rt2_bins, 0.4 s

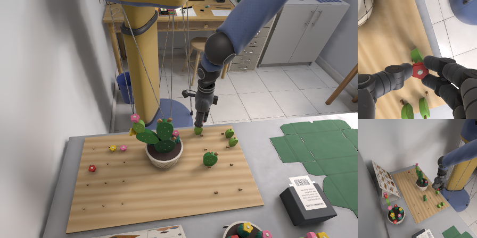R 371 -559 104, 1 3 -100, 0 100 3, 12, tips 0 -17 175, 15 18 177, -15 17 178. Base. Camera 411 -1127 740, -15 65 -75, 96 28 4

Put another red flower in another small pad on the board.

0 127 128 128 128 128 129 255 128 127 129 128 128 128 128 128 128 128 128 128
